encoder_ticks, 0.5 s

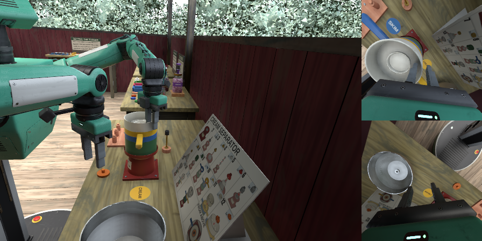R joints 136 63 -121 135 -69 85 21, 387 -274 220, 0 0 -100, -70 71 0, 48. L joints 114 11 -103 92 113 -82 118, 542 -43 221, 0 0 -100, 66 -75 0, 24. Torso joints 496. Base. Camera 532 -791 537, 15 92 -37, 99 -13 6
3593,2768,675,3585,1267,3016,2287,48,3340,2179,876,3099,3331,1118,3387,24,496,0,0,2048

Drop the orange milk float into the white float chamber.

3561,2702,692,3623,1256,2960,2364,40,3359,2185,896,3090,3350,1088,3378,24,496,0,0,2048
